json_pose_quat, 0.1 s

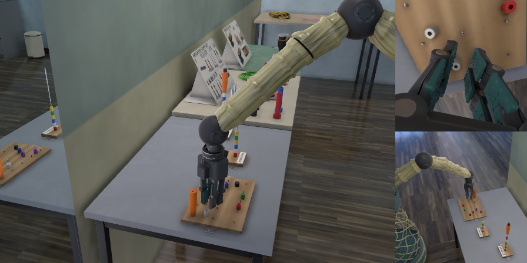R 797 123 58, 0 0 -100, -96 26 0, 22. Camera 319 962 744, 48 -76 -43, -84 -54 1
{"arm": {"position": [0.797, 0.123, 0.058], "rotation": [0.003, 0.607, -0.795, 0.000], "gripper": 0.022}}

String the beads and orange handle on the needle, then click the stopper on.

{"arm": {"position": [0.797, 0.123, 0.055]}}
